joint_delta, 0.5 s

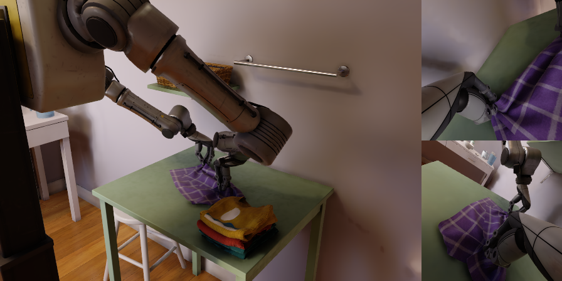R joints 32 41 -66 91 62 -33 -22, 553 -140 40, 1 3 -100, 37 93 4, 0, tips 17 43 133, 26 49 134, 5 53 134, -11 51 132. L joints 48 23 -85 62 34 -27 44, 685 62 25, -3 2 -100, -83 56 4, 0, tips 19 -51 131, 27 -62 136, 5 -58 135, -11 -53 131. Torso joints 906. Base. Camera -352 -831 662, 72 59 -36, 64 -77 0

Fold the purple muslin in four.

R435475547549335463652500t503526488i494487494m500493496r500501500 Lt502481490i495520492m501507496r500500500 B500500500
